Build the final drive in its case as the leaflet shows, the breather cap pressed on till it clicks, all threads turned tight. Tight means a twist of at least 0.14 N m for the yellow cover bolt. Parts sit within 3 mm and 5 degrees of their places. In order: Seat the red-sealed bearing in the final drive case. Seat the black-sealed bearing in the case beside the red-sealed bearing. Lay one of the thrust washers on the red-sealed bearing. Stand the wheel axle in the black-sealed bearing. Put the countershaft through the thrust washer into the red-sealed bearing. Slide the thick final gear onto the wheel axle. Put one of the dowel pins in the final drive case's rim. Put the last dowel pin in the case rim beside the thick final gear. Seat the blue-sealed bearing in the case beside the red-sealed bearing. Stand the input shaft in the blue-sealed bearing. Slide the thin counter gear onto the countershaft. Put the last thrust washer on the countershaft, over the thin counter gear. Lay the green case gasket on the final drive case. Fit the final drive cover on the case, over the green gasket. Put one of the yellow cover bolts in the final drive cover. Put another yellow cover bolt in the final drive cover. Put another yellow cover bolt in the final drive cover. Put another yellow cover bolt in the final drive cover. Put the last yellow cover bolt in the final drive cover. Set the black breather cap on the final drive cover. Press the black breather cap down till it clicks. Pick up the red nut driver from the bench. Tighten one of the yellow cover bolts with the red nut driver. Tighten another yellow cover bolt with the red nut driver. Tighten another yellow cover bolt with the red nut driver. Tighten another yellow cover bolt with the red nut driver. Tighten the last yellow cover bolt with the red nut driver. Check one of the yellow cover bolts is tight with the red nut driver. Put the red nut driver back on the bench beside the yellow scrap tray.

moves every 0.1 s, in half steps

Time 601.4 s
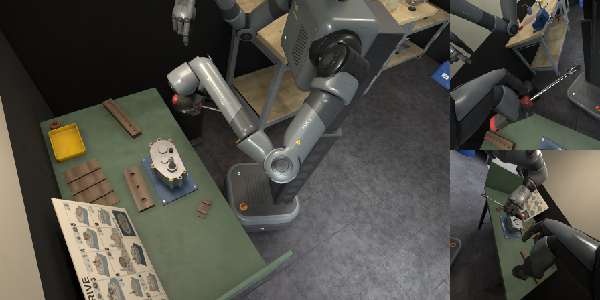C555 R480652479501600500475500403039t517509624i527584625m506543575r487540567e543665527 L495679419501600500479500402015t517472624i525440625m506441625r486439620e555651344

B505500506
B505500519
B509500536
R494502494 L494502496 B513501551
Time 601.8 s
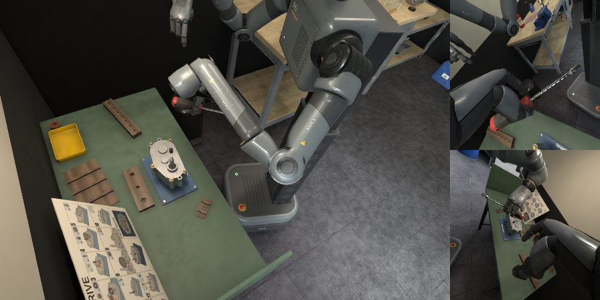C555 R479650474500600499480499402039t517509624i527584625m506543575r487540567e536665523 L496678414500600500483500401015t517472624i525440625m506441625r486439620e558651341

R489504491 L491504491 B516501562
B518501568
R502498496 B519501569
B519501569
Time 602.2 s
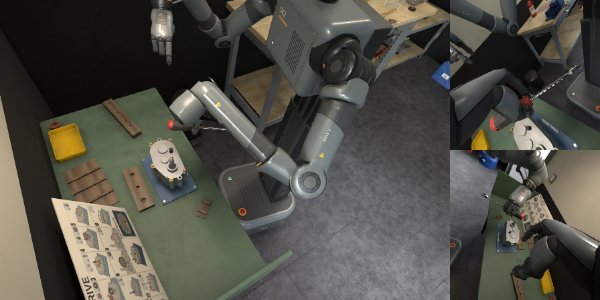C555 R467651445501600500500500400039t517509624i527584625m506543575r487540567e514665507 L496679391500600500503500400015t517472624i525440625m506441625r486439620e572651333

B518501564
B515501555
B512501542
R500500504 B508501527
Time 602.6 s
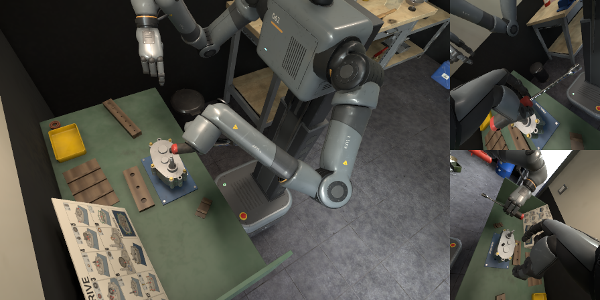C555 R463651421501600500517500401039t517509624i527584625m506543575r487540567e499665490 L501679372500600500520500402015t517472624i525440625m506441625r486439620e586651328

B503500511
R503498508 L501496508
hold
hold
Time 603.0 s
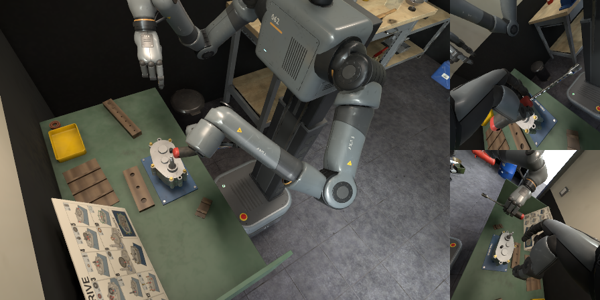C555 R463651419501600500519500402039t517509624i527584625m506543575r487540567e497665488 L502678371500600500522500403015t517472624i525440625m506441625r486439620e587651328

hold
R498500496
hold
hold
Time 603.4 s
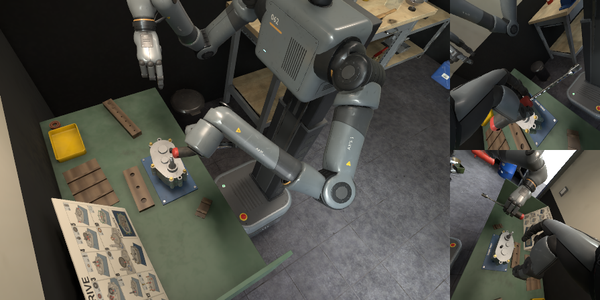C555 R462651419501600500519500402039t517509624i527584625m506543575r487540567e498665488 L501679371500600500522500402015t517472624i525440625m506441625r486439620e587651328

hold
hold
hold
Re490486529
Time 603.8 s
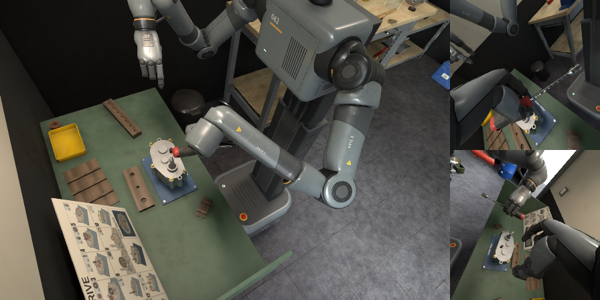C555 R462651419501600500519500402039t517509624i527584625m506543575r487540567e498665488 L501678371500600500522500402015t517472624i525440625m506441625r486439620e587651328

Re477468562 Li499518492r500501500
Re472456574
Re474448574
Re477442570
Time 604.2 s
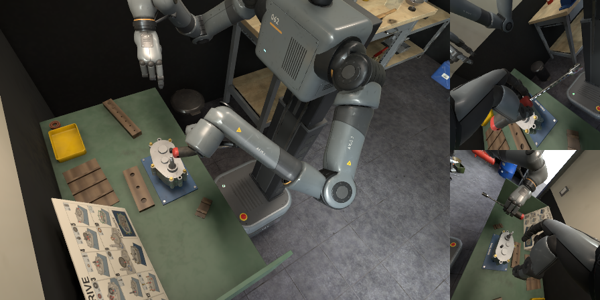C555 R462651419500600501519500402039t517509624i527584625m506543575r487540567e492656502 L501678371500600500522500403015t516472624i525440624m506441625r486438621e587651328

R502500498e479438565
Re481432561
Re484428555
Re486424549
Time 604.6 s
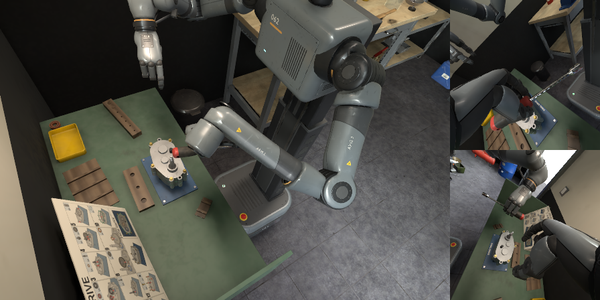C555 R462651419500600501519500402039t517509624i527584625m506543575r487540567e487641515 L501679371500600500522500403015t516472624i525440624m506441625r486438621e587651328

Re489422543
Re491420537 Lt504474491r500503499
R502500500e494418530
Re496420524
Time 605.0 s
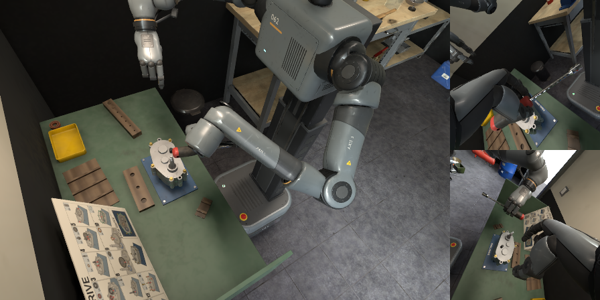C555 R462651419500600500518500402039t517509624i527584625m506543575r487540567e485623523 L501678371500600500522500403015t517472624i525440624m506441625r486438621e587651328

R500500500e499446514
Re500478504
hold
hold
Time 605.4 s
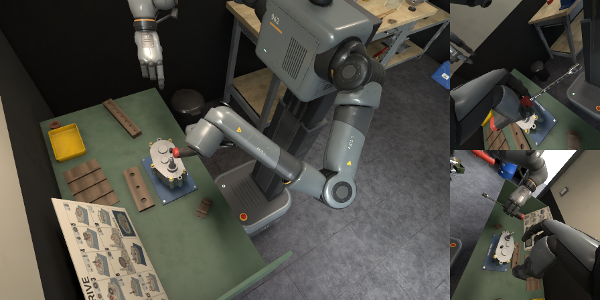C555 R462651419500600500518500402039t517509624i527584625m506543575r487540567e485616525 L501679371500600500522500403015t517472624i525440624m506441625r486439620e587651328

R500500502
hold
Rt500498500i500502500m500500502
Rt500493500i501509500m500504517
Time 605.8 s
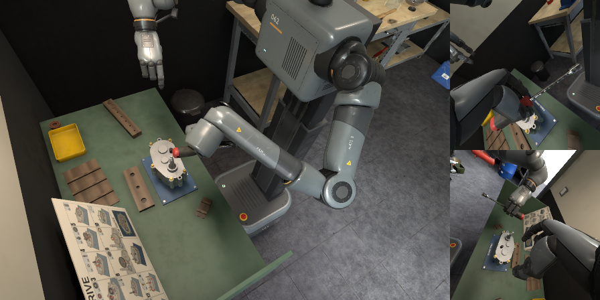C555 R462651419500600500518500402039t517508624i527584625m506543576r487540567e485616525 L501678371500600500522500402015t517472624i525440624m506441625r486439620e587651328

Rt500485500i501515500m500520538
Rt500482499i501515499m500552545
Rt500485498i501513498m500555532
Ri501508498m500540513
